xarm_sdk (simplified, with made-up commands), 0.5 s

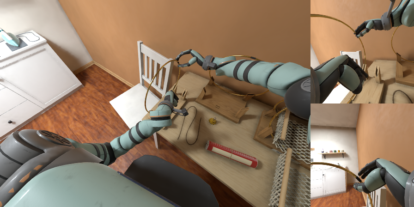R 601 130 1021, -34 83 -45, 71 53 45, 22, tips 13 22 105, 18 56 106, 3 57 105. L 472 86 900, 55 -36 -75, -77 -56 -30, 0, tips 17 -37 68, 15 -39 104, 5 -37 63. Base. Head 24 49. Camera 130 32 1354, 50 27 -82, 40 -91 -5
right.set_servo_cartesian([600.8, 130.4, 1021.1, 134.6, -50.6, 165.0])
right.set_gripper_position(228)
right.move_thumb(12.6, 22.1, 104.6)
right.move_index(17.7, 56.2, 105.8)
right.move_middle(3.4, 56.5, 105.1)
left.set_servo_cartesian([471.8, 85.7, 900.1, -158.1, -35.8, -67.3])
left.set_gripper_position(0)
left.move_thumb(17.4, -37.0, 67.5)
left.move_index(14.6, -39.3, 104.3)
left.move_middle(5.2, -36.6, 62.6)
base.move(0.0, 0.0, 0.0)
head.move(23.9, 48.8)

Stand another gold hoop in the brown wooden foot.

right.set_servo_cartesian([600.7, 129.7, 1021.5, 134.5, -50.6, 165.0])
right.set_gripper_position(106)
right.move_thumb(12.7, 28.1, 104.6)
right.move_index(17.7, 47.8, 105.3)
right.move_middle(3.4, 50.5, 105.2)
left.set_servo_cartesian([471.8, 85.3, 900.2, -158.1, -35.7, -67.4])
left.move_thumb(18.1, -36.9, 67.7)
left.move_index(14.4, -39.7, 104.7)
left.move_middle(5.2, -36.1, 62.6)
base.move(0.0, 0.1, 0.0)
